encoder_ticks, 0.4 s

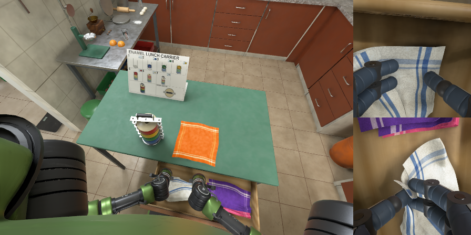R joints -63 -31 112 -39 -66 -106, 231 -68 767, 0 0 -100, -100 0 0, 0, tips 0 -6 144, 12 4 146, -12 2 145. L joints -57 -33 108 -39 -57 -107, 227 101 733, -2 0 -100, 100 -1 -2, 30, tips 0 23 144, 12 -24 145, -12 -25 146. Torso joints 679. Base. Camera 98 14 1670, 52 11 -85, 21 -98 0
1333,1698,3323,1605,1295,846,0,0,-6,144,12,4,146,-12,2,145,1404,1668,3273,1606,1401,831,30,0,23,144,12,-24,145,-12,-25,146,679,0,0,2048

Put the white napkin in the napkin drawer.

1334,1698,3323,1605,1295,846,0,0,26,120,12,-24,128,-12,-25,128,1406,1671,3263,1603,1407,834,38,0,29,146,12,-27,146,-12,-28,147,679,0,0,2048
